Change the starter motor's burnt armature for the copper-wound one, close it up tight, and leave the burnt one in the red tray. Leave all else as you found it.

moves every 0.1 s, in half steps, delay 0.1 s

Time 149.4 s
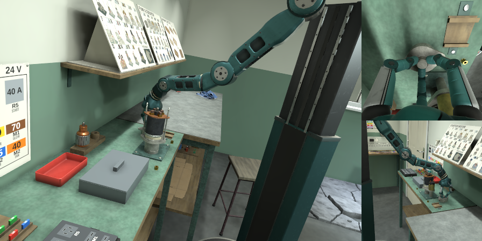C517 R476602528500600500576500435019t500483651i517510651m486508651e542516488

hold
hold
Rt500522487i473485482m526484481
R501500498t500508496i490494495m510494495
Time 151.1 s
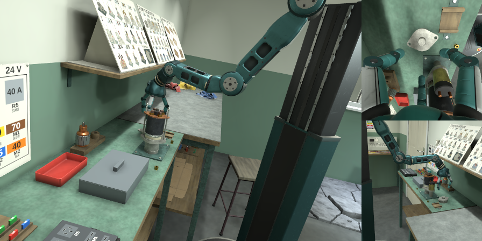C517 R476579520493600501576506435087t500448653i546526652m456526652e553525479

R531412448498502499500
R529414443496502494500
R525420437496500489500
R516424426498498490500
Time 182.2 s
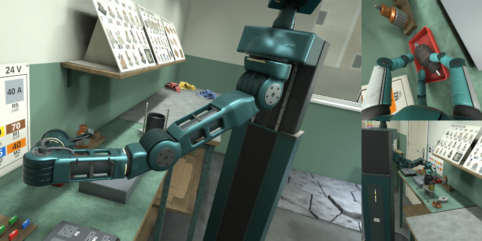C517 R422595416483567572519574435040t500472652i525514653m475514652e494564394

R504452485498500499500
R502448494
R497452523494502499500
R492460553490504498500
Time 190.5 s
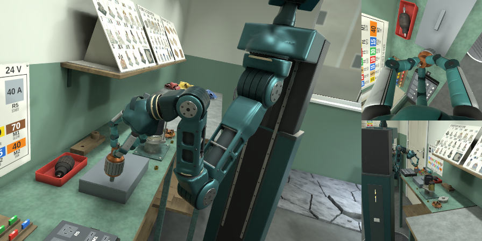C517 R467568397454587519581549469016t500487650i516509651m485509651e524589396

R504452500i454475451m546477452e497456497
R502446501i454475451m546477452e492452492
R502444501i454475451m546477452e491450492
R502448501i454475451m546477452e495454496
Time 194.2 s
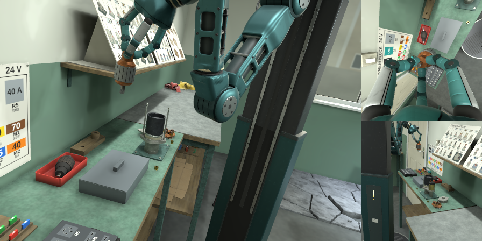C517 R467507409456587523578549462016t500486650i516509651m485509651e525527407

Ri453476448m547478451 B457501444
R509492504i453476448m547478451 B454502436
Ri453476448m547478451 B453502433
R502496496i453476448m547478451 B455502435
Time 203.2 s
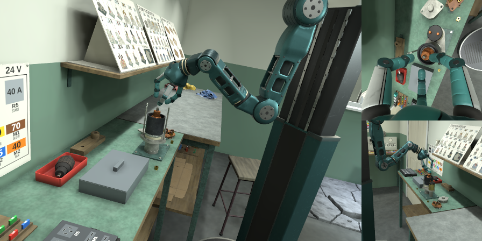C517 R487551482463590522577543454038t500473652i524514652m477514652e578540461

R500488500
hold
hold
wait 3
R497502501
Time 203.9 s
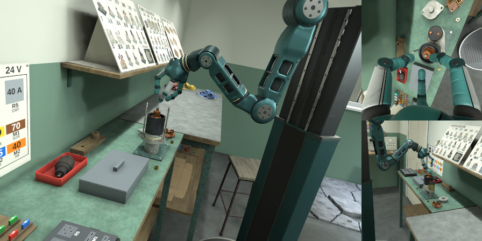C517 R487549482463590522578543454038t500473652i524514652m477514652e577540461

hold
hold
hold
R498502510501508503500t500494500i505503500m495503500
R494504524504518506500t500489500i509505500m490506500
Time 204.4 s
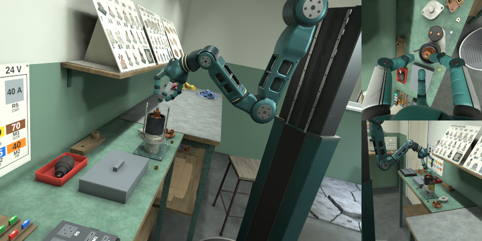C517 R487549482463590522577543453038t500473653i524514652m477514652e577540461

R495506541505530513500t500484500i514508500m486508500
R499510558505542519500t500483500i515509500m484509500
R509520571499550522500t500484500i515509500m485509500
R515528576494552519500
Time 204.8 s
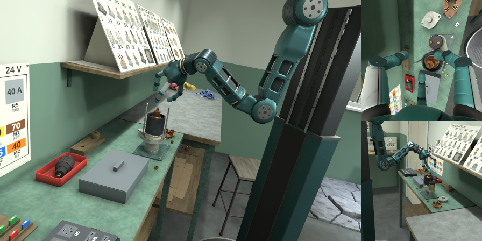C517 R486551491461586532562550440068t500457653i536521653m464521653e577540461

R514544578486552512500
R510558578481552505500
R506568577475552498500
R503570573472550494500
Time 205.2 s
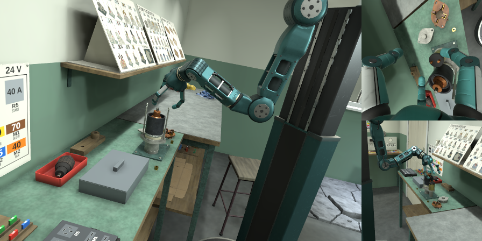C517 R489560508467586538529548417090t500447653i546527653m454527653e575540463

R508570567472550494500
R515570561474552495500
R519570558474552495500
R520570554475552493500
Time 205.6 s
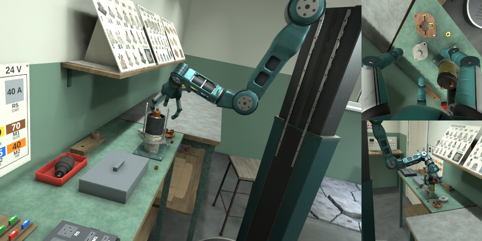C517 R491576522483594528496528404091t500447653i547527653m454527653e562537469

R521566553475552492500
R521562548475552492500
R523556543476550494500
R527546533477546497500
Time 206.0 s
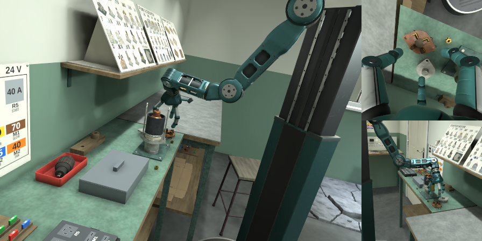C517 R497592534498599511455509411091t500447653i547527653m453527653e547527484

R524532521484536497500
R519520511489524500500
R510510502494512499500
R504504500
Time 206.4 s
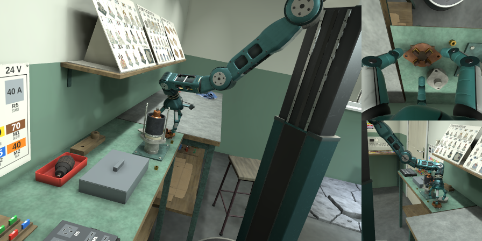C517 R501598538500600500436500423091t500447653i547527653m453527653e543522490

hold
hold
R498506499
R498516499500498500500
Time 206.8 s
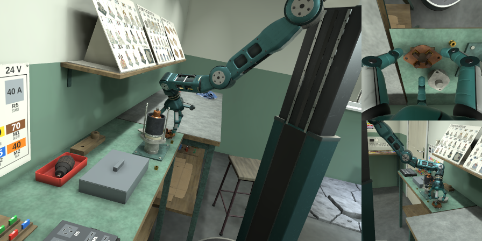C517 R501599538500600500435500424091t500447653i547527653m453527653e543522491

R496524498502496501500
R496530498
R496530498500498500500
R498524499500498500500
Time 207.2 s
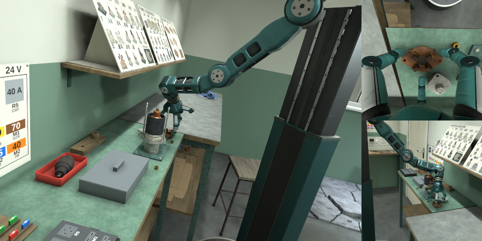C517 R501604538500600500437500423091t500447653i547527653m453527653e541520491

R498514499
R500508500
hold
hold
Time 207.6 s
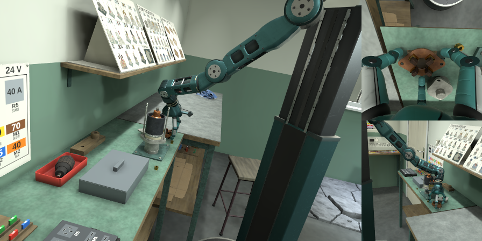C517 R501607538500600500437500422091t500447653i547527653m453527653e538517493

hold
Rt500505500i496498500m504498500
hold
Rt500505500i496498500m504498500
R500500500t500505500i496498500m504498500
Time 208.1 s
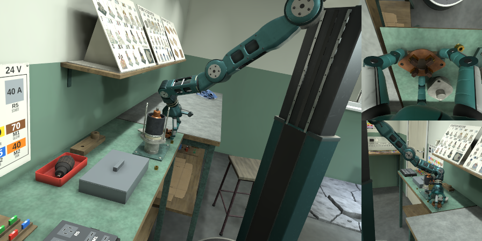C517 R501607538500600500437500422083t500451653i544525653m456525653e538517493

Rt500505500i496497500m504497500
Rt500505500i496497500m504497500
Rt500505500i496497500m504497500
Rt500501500i499500500m501500500
Rt500507498i491495498m509495498
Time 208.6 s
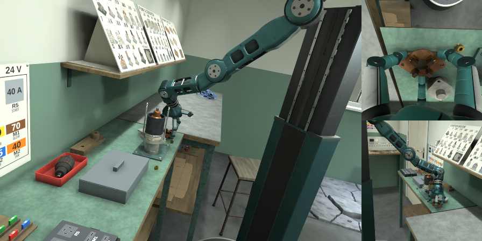C517 R501607538500600500437500422075t500456653i540523653m460523653e538517493

Rt500514496i482490495m518490495
Rt500519495i476486493m525486493
Rm524486493
hold
R500496500i478488494
R500492500t500516496i478488494
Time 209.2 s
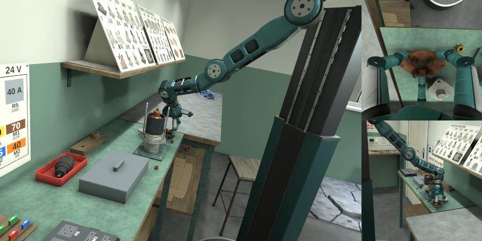C517 R501607538500600500437500422070t500459652i538522652m460523652e538517493

R500488500i478488494
R497480497500498500500
R492468494500494500500
R487458490500488500500
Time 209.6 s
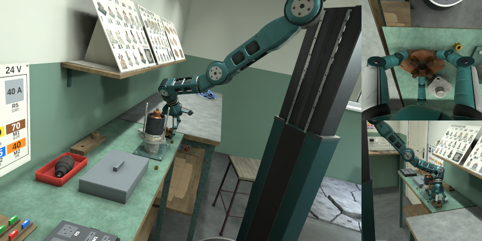C517 R500604537500600500438500421070t500459652i538522652m460523652e541520491

R482452486500484500500i478489494
R478448480500480500500i478489494
R471446477500474500500i478489494
R470444474500470500500i478489494
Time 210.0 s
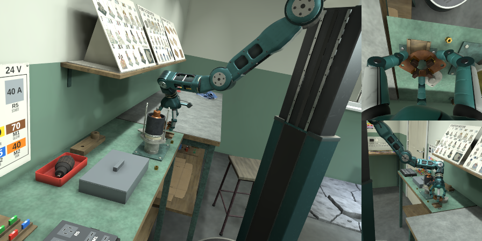C517 R496593534500600501449500414070t500459652i538522652m460523652e543524486

R471444472500470500500i478489494m525486493
R473446471498470499500i477489494
R474446469498470499500i477490494
R478448465500470500500i477490494m524486493
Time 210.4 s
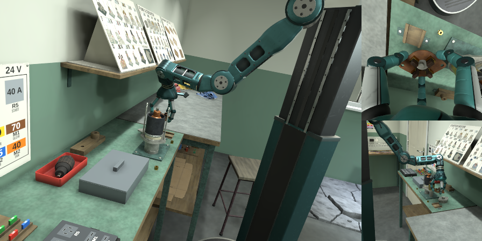C517 R489581528500600500470500405070t500459652i538522652m460523652e544525482

R482450460500470500500i477490494
R488452458500470500500i477490494
R488450458500470500500i477490494m525486493
R487452455500470500500i477490493
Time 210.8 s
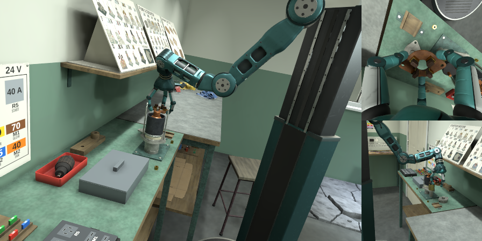C517 R486572521500600501489501401070t500459652i538522652m460523652e545527479

R487454455498470499500i477490494m525486493
R487454455498470499500i477491494m524487493
R485456454500470500500i477491494m524487493
R487460455500470500500i477491493m525486492
